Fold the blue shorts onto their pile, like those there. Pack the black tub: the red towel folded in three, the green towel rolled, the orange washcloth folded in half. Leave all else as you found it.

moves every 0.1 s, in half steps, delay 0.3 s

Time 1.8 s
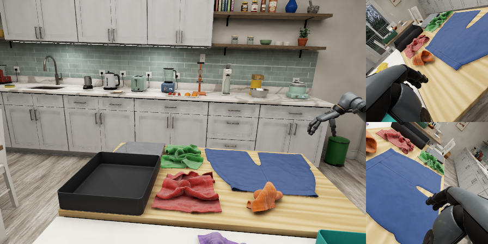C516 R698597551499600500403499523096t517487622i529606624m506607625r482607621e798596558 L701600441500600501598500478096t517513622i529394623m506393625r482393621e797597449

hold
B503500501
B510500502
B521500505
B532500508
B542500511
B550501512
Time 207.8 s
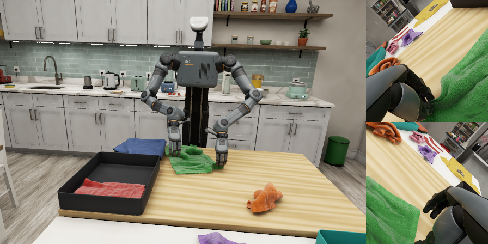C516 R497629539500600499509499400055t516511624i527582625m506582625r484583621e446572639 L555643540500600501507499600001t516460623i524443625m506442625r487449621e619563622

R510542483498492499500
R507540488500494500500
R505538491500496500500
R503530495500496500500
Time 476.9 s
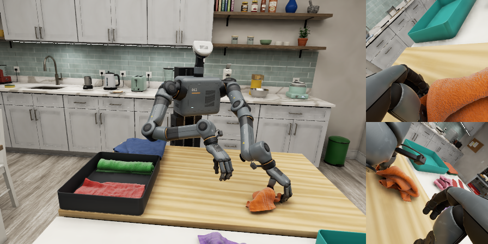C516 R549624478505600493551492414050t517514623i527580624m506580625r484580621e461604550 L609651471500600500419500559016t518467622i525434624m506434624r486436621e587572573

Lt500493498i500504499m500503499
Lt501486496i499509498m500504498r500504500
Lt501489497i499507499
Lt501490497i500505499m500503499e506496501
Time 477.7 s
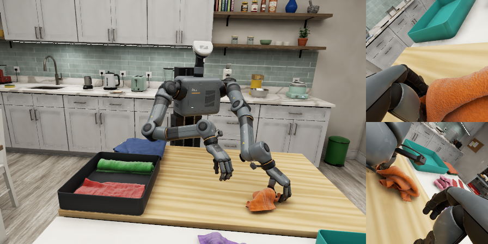C516 R549624478505600493551492414050t517514623i527580624m506580625r484580621e461604550 L609651471500600500419499559004t517460621i525440623m506439623r486440621e587572572

Li499507498
hold
Lt501491497m500504499
Lt501490497
hold
Li499508498m500504499r500501500
Lt501490496m500505498
Lt501489496r500501500
Li499509497r500501500
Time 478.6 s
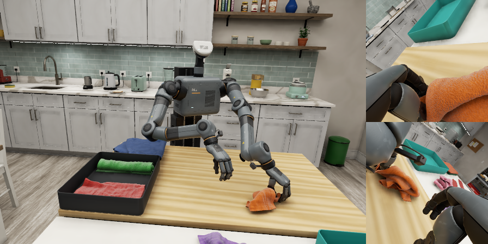C516 R549624478505600493551492414050t517514623i527580624m506580625r484580621e461604550 L609651471500600500419500559003t517459621i525440624m506440624r487444621e588571572

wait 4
L501492505499502497500e549470499
L502478508498502496500e574446500
L502458508495504497500e573434501
L502450513494506494500e561430503
L500444516494506494500
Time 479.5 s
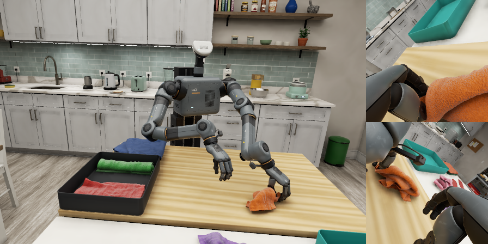C516 R549624478505600493551492414050t517514623i527580624m506580625r484580621e461603550 L609649472501600500420501559003t517459621i525440624m506440624r487444621e596565572

L501448519496506495500
L502450520496508495500
L503452523497508494500
L504452525497508494500
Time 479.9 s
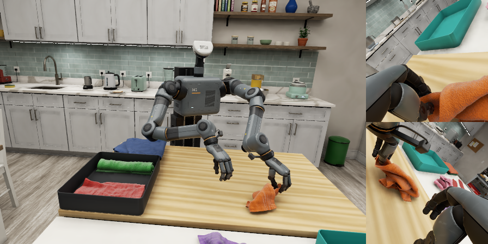C516 R549624478505600493551492414050t517514623i527580624m506580625r484580621e461603550 L610638475505600495422507563003t517459621i525440624m506440624r487444621e608551573

L503452527496508495500e531442523
L502452529496510495500
L500454528496510495500
L502456529496508495500
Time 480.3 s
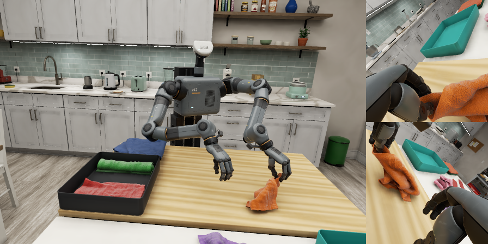C516 R549625478505600493551492414050t517514623i527580624m506580625r484580621e461603550 L610628480510599491427513567003t517459621i525440624m506440624r487444621e616539577

L503454527496508495500
L502456529496510495500
L501456531498510496500e523460532
L500456532497508498500t501489496e520460533
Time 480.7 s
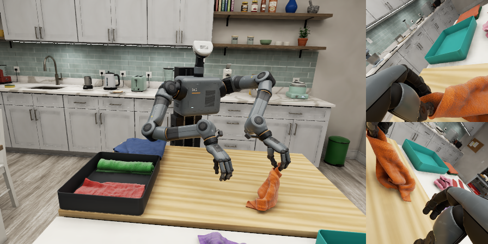C516 R549625478505600493551492414050t517514623i527580624m506580625r484580621e461603550 L611617486513598487432518571002t517459621i525440624m506440624r487444621e622530583

L500456532497508498500e520464533
L499458534498508496500
L499460534498508496500m500505499
L497464533497508498500
